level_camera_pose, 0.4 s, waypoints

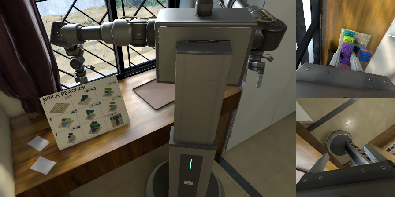R 538 707 989, -6 94 -35, 23 -32 -92, 110. L -460 824 1151, 0 100 1, 48 1 -88, 30. Base. Camera 924, -3 63 78, 100 5 0
R635677497494594465523468408110 L385706538500600501548501412030 B500500500

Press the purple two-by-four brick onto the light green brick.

L385706538500600500548500412047
